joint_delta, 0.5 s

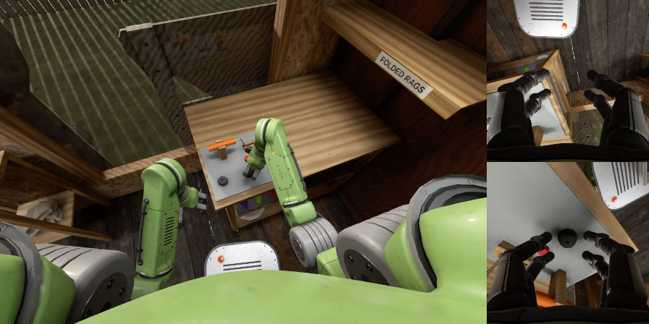R joints -14 -32 74 69 139 132 -2, 438 -82 852, 7 14 -99, -87 50 0, 48, tips 18 -32 147, 18 32 147, -18 32 147, -18 -32 147. L joints -11 -57 68 106 109 161 30, 290 157 877, 0 0 -100, 0 100 0, 58, tips 18 37 147, 18 -37 147, -18 -37 147, -18 37 147. Torso joints 685. Base. Camera 97 -7 1514, 49 -5 -87, -10 -100 0

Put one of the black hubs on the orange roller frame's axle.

R501516431511545425541487t500509500i500491500m500491500r500508500 Lt500500500i500500500m500500500r500500500
